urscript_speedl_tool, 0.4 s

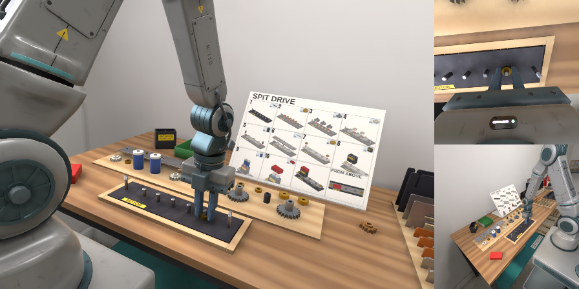R 2 340 510, 1 100 0, 90 0 -43, 21. Base. Camera 1220, 3 32 95, 100 -9 0

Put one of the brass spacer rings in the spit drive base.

speedl(in_tool([0.000, 0.000, 0.003, 0.00, 0.00, 0.00]), a=5)
rq_move(227)
set_base([0.000, 0.000, 0.000])
